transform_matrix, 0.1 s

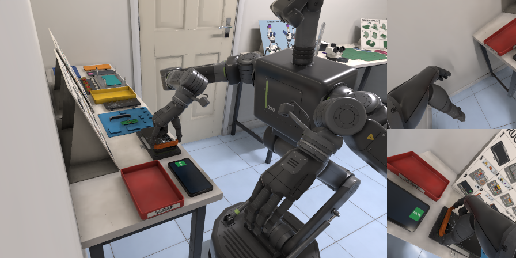R 469 -147 851, 0 0 -100, 100 -5 0, 57, tips 15 -2 125, 14 94 126, 6 45 62, -10 42 56, -22 42 51. L 453 302 939, 0 0 -100, -100 0 0, 96, tips 15 12 123, 21 -106 124, 4 -106 125, -13 -107 122, -28 -104 102. Base. Camera 815 554 1341, -47 -73 -49, -85 52 6
right matrix: 0.048 0.999 0.003 0.469 0.999 -0.048 0.001 -0.147 0.001 0.003 -1.000 0.851; gripper: 0.057; thumb: 0.015 -0.002 0.125; index: 0.014 0.094 0.126; middle: 0.006 0.045 0.062; ring: -0.010 0.042 0.056; little: -0.022 0.042 0.051
left matrix: 0.000 -1.000 -0.002 0.453 -1.000 0.000 -0.001 0.302 0.001 0.002 -1.000 0.939; gripper: 0.096; thumb: 0.015 0.012 0.123; index: 0.021 -0.106 0.124; middle: 0.004 -0.106 0.125; ring: -0.013 -0.107 0.122; little: -0.028 -0.104 0.102
base: 0.000 0.000 0.000

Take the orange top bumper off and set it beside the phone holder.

right matrix: 0.048 0.999 0.002 0.468 0.999 -0.048 0.001 -0.143 0.001 0.002 -1.000 0.852; gripper: 0.042; thumb: 0.015 0.021 0.126; index: 0.016 0.071 0.127; middle: 0.007 0.045 0.062; ring: -0.011 0.042 0.057; little: -0.022 0.042 0.050
left matrix: 0.000 -1.000 -0.001 0.453 -1.000 0.000 0.000 0.302 0.000 0.001 -1.000 0.939
